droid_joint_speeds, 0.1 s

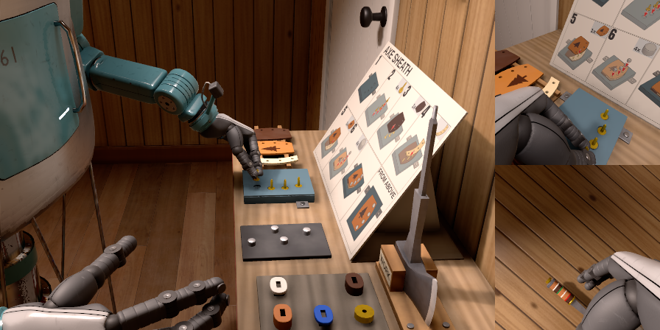R joints -22 41 -3 116 7 15 119, 415 -239 253, 45 89 9, 89 -45 5, 96, tips 15 -12 123, 21 106 124, 4 106 125. L joints -28 28 1 121 -1 -48 113, 362 335 55, 57 -45 -69, -36 -89 29, 0, tips 15 -34 125, 17 -50 125, 7 -44 71. Torso joints 355. Base. Camera 584 -595 552, -22 86 -45, 97 25 -1

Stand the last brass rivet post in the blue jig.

[0.00, 0.00, 0.00, 0.01, 0.00, -0.01, 0.00, 0.00, 0.000, 0.000, 0.000, 0.000, 0.000, 0.000, 0.000, 0.000, 0.000, 0.01, -0.02, -0.01, -0.04, -0.01, 0.04, -0.01, 1.00, 0.000, 0.000, 0.000, 0.000, 0.000, 0.000, 0.000, 0.000, 0.000, -0.001, 0.000, 0.000, 0.00]
